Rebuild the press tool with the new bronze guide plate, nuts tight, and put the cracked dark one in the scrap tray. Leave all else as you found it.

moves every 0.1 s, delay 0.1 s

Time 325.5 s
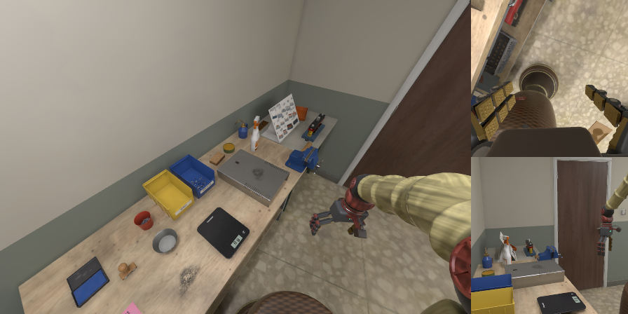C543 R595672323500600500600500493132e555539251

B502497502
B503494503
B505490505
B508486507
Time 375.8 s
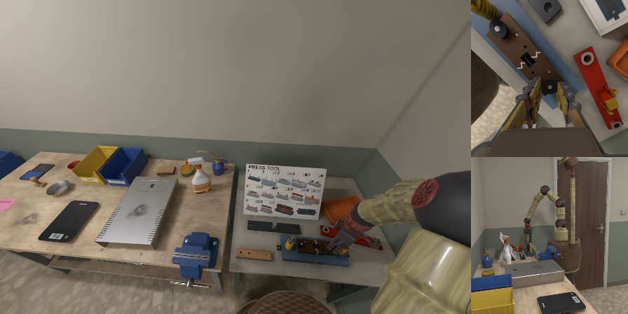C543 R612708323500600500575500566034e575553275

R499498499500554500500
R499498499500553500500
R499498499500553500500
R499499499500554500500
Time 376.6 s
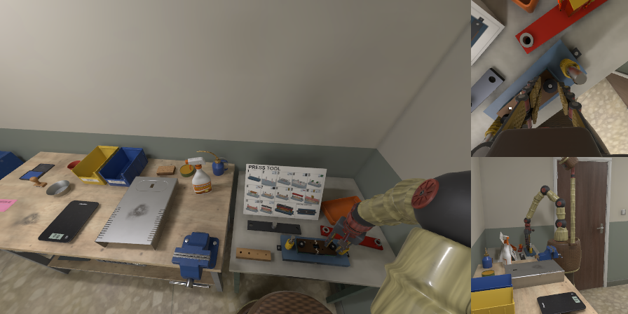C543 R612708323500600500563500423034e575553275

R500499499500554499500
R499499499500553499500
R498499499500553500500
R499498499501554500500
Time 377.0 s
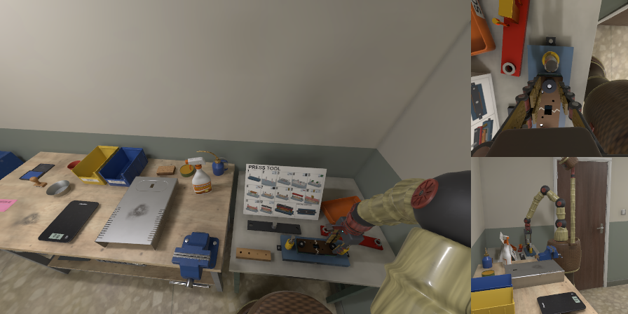C543 R612708323500600500489500401034e575553275

R500498499501554500500
R499498499500554500500
R499498499500554500500
R499499500500554500500
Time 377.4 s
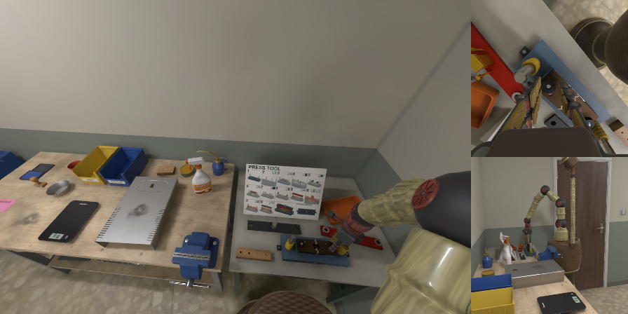C543 R612708323500600500421500439034e575553275

R499499499500550500482
R500499499500533500500
R500498499500514500500
R500498499
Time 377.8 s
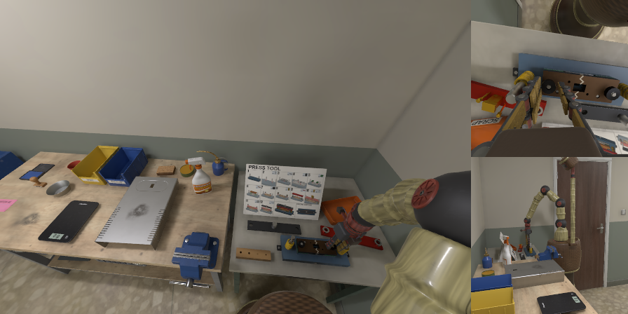C543 R613708323500600500400500494034e575553275

hold
hold
hold
hold
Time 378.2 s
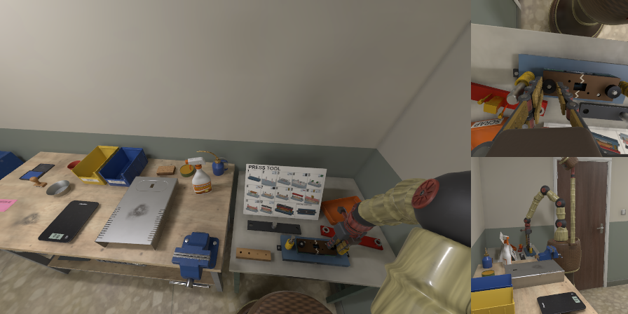C543 R613708323500600500400500495027e575553275

R499499499500477500500
R499499499500455500500
R499499499501446500500
R499499499501445500500
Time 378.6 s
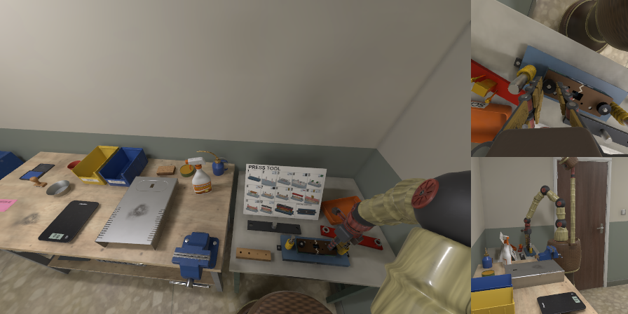C543 R613708323500600500411500454027e575553276

R499499499500444500500
R499499499500444499500
R499499500500445500500
R499499500500445500500
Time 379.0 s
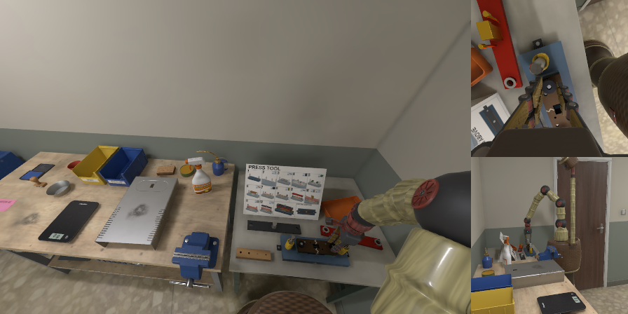C543 R613708323500600500474500404027e575553275

R499499500501445500500
R499499500500444500500
R499499500500444500500
R498499500501445500500
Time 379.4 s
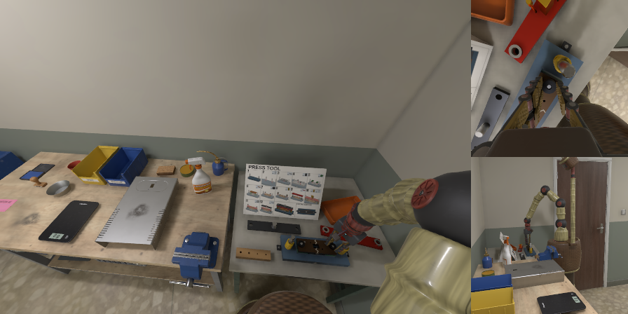C543 R613708323500600500553500415027e575553276

R498499500500445500500
R498499500500445501500
R498499500500445501500
R498499499500444500500
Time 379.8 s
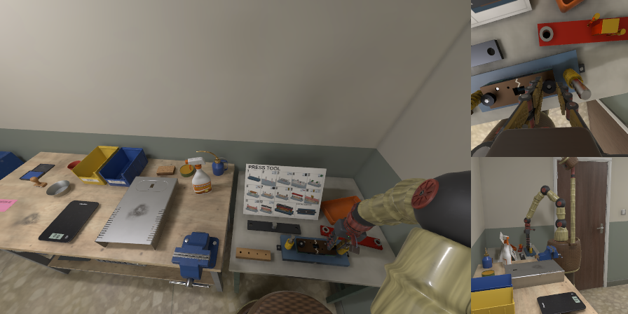C543 R613708324500600500598500480027e575553276

R498499499500444500500
R498499499500445501500
R498499499500445501500
R498499499500445500500
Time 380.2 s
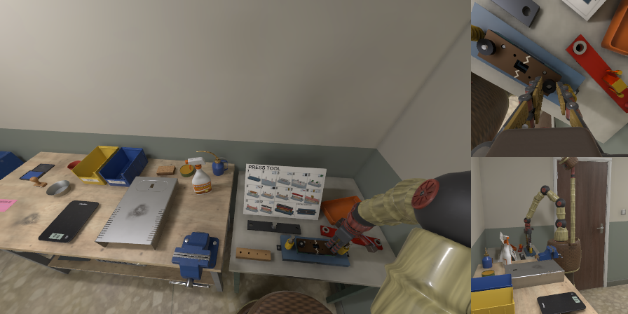C543 R613708323500600500581499559027e575553275

R498499499500444500500
R498500499500444500500
R498500499500445500500
R498500498500445500500
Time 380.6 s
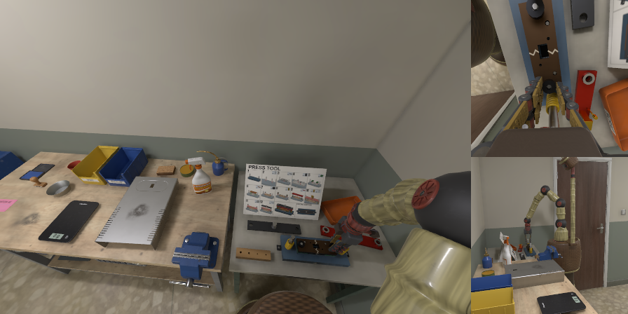C543 R613708324500600501511499599027e575553275

R498500498500445500500
R498499498500449500500
R499498498500467500500
R499496498
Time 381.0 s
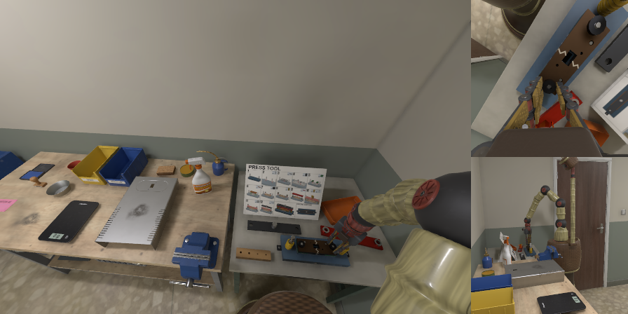C543 R613707323500600501440499580027e575553275

hold
hold
R499498499
hold
R499496499
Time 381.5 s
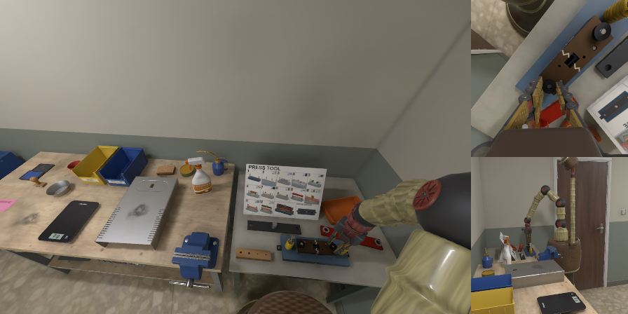C543 R613707323500600501436499577027e575553274

R499486499
R499475499500501500500
R498469501500505500500
R498470504500513500500
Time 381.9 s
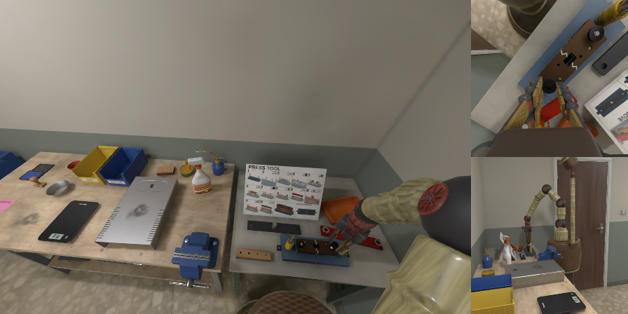C543 R612700323500600501438499578027e572550271

R496483509499526500500
R494496514500537500500
R493508517500545500500
R493514517500549500500
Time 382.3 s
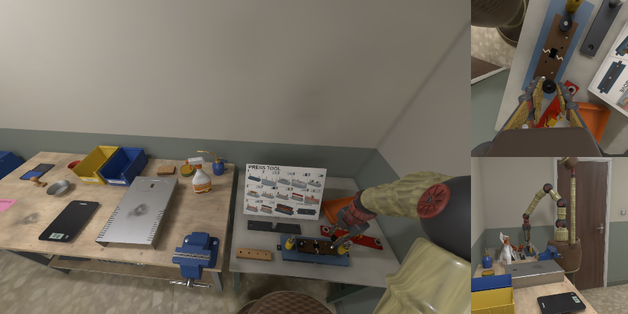C543 R611695328501600500476500597027e569548270

R492516517501550500500
R492515517501550500500
R492514517501550500500
R492515517501550500500
